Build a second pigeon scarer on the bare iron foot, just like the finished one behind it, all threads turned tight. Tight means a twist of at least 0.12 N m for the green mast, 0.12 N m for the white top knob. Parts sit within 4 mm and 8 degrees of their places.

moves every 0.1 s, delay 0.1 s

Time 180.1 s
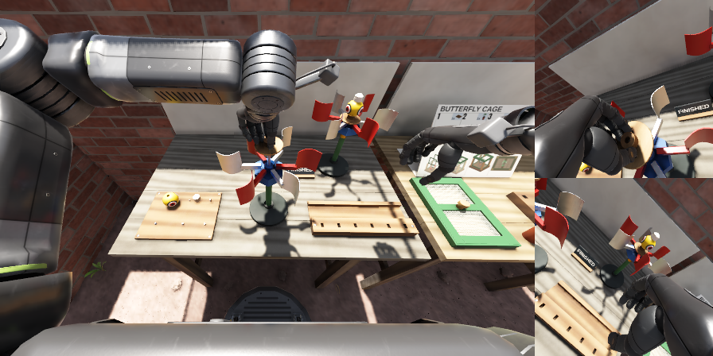C550 R584575320500600500484500599046t515516624i520577625m504577625r487578622l472580609e637551240 L500571341510599507533503406018t515473624i521439626m504443625r488446622l472445609e424524311 E500550

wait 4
L498499499
hold
hold
L498503499
L498508499
L498515499
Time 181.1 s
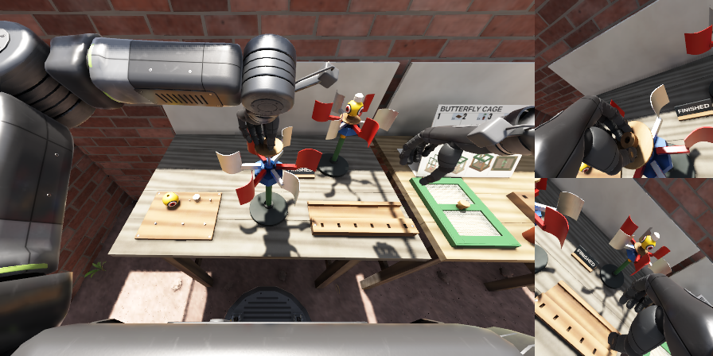C550 R584575320500600500484500599046t515516624i520577625m504577625r487578622l472580609e637551240 L500572341510599507533503406017t515473624i521439626m504443625r488446622l472445609e424525311 E500550

L498520499e501506502
L498526499e501509503
L498529499
L498526499
L498520499
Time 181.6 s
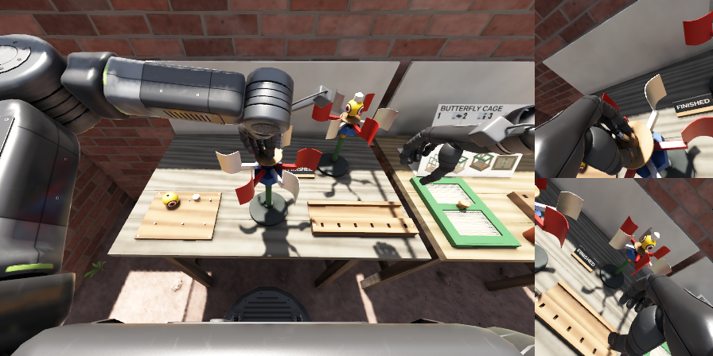C550 R583574320500600500484500599046t515516624i520577625m504577625r487578622l472580609e637551240 L499581341510599507533503406017t515473624i521439626m504443625r488446622l472445609e424528313 E500550

L498513499
L498508499
L498504499
L498502499
hold
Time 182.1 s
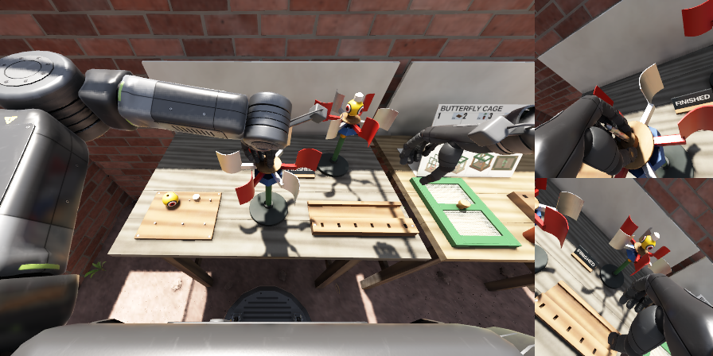C550 R583574320500600500484500599046t515516624i520577625m504577625r487578622l472580609e637551240 L499587341510599507533503406017t515473624i521439626m504443625r488446622l472445609e424532314 E500550

hold
Lt499481495
Lt499490498i500508498m500503499
L498500499t501500500i500500501m500501500
Lt500501500i500499500m500499500r500499500l500499500
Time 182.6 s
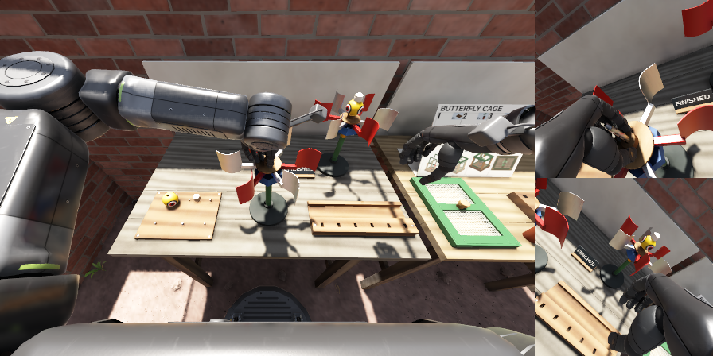C550 R583574320500600500484500599046t515516624i520577625m504577625r487578622l472580609e637551240 L500587341510599507533503406018t515473624i521439626m504443625r488446622l472445609e424532314 E500550

Lt500501500i499499500m500498500r500498500l500498500
L499499499t499502500i500498499m500497500r500497500l500497500
L499498499t499503499i500498499m500496500r500496500l500496500
L499493499t499508499i500491499m500486500r500491500l500488500
L499485500t499513499i500487499m500484500r500480500l500484501
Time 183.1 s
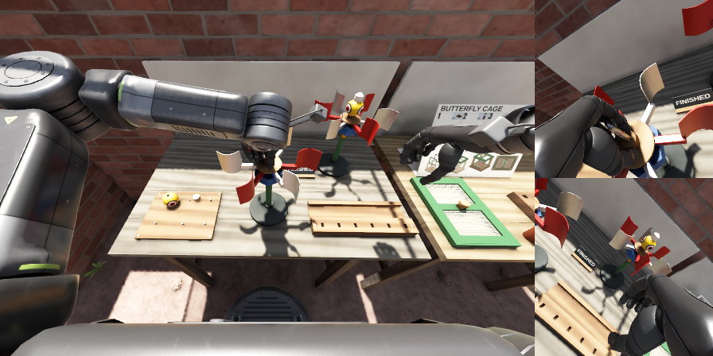C550 R584574320500600500484500599046t515516624i520577625m504577625r487578622l472580609e637551240 L499587341510599507533503406023t516476624i521435626m504440625r488443622l472442609e424532314 E500550

L499473500t500514500i500484500m500481500r500477500l500478501
L499462500t500515500i500484500m500482500r500482500l498478500
L493454500t500515500i500484500m500482500r500481500l500481497e494475490
L481449500500500501500t500509500i500489500l501489497
L463459501499500502500t500503500m500494500l502495498
